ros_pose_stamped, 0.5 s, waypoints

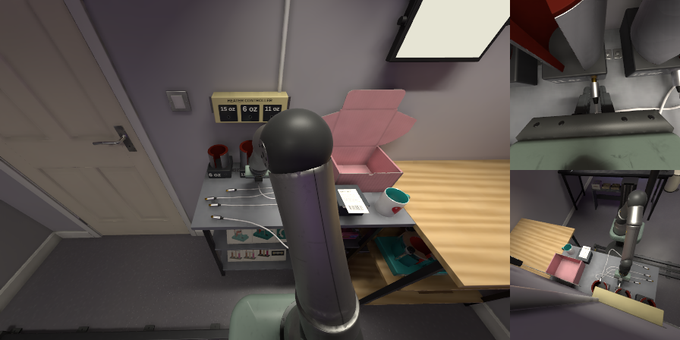R 589 126 890, 52 0 -85, 0 -100 0, 17. Base. Head -1 43. Camera 15 149 1471, 73 -1 -68, -1 -100 0
pose: {position: {x: 0.5890, y: 0.1261, z: 0.8897}, orientation: {x: 0.962, y: -0.001, z: 0.272, w: 0.000}}
gripper: {position: 0.0167}
base: {forward: 0.0000, left: 0.0000, turn_left: 0.000}
head: {pan: -0.015, tilt: 0.750}

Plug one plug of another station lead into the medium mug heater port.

pose: {position: {x: 0.6051, y: 0.1263, z: 0.8897}, orientation: {x: 0.962, y: 0.000, z: 0.275, w: -0.001}}
gripper: {position: 0.0004}
head: {pan: -0.017, tilt: 0.751}
